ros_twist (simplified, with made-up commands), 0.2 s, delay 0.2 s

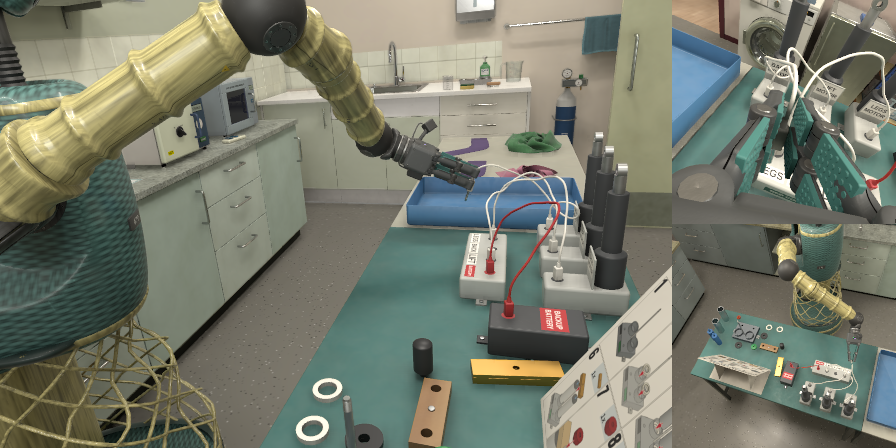R 925 76 196, 88 -22 -43, -25 -97 1, 13. Camera 571 -953 519, 4 93 -36, 99 -8 -9

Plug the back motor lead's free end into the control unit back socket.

twist: {linear: {x: 0.011, y: -0.123, z: -0.105}, angular: {x: -0.13, y: -0.54, z: 0.17}}
gripper: {position: 0.000}
